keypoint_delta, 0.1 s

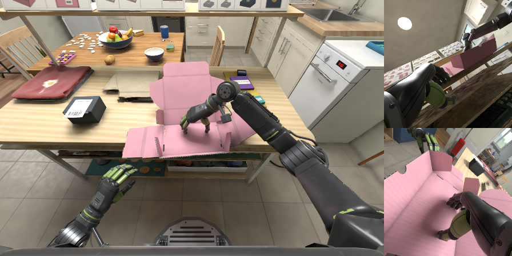R 17 485 393, -1 100 1, -100 -1 0, 74, tips 14 0 124, 21 89 125, 4 89 125, -12 91 122, -27 90 109. L -218 526 206, 45 47 76, -22 88 -42, 41, tips 15 -19 125, 21 -75 126, 4 -75 125, -12 -76 122, -27 -77 109. Base. Head 0 50. Camera 1301, 0 76 64, 100 0 0

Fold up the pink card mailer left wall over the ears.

R500509500496499498505500498t500503501i500501500m500500501r500500500l500502500 L500535512506480516500474506t500500500m500500500l500500500 B500500500
